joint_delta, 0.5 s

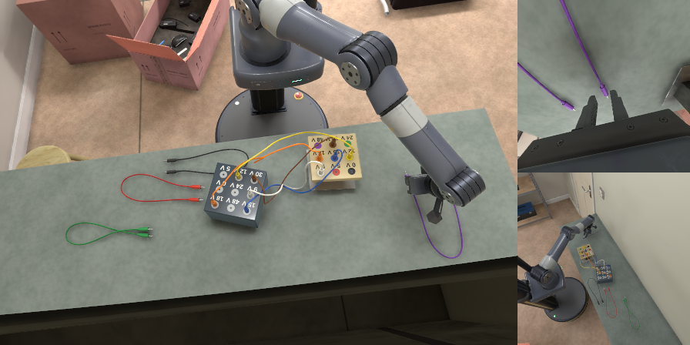R joints -34 83 24 12 93 31, 526 378 45, -40 -2 -92, 4 -100 0, 26. Torso joints 545. Base. Camera 811 -22 968, -36 -4 -93, 9 99 -8

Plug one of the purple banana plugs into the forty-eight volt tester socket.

R495508520496482470500 B500500500
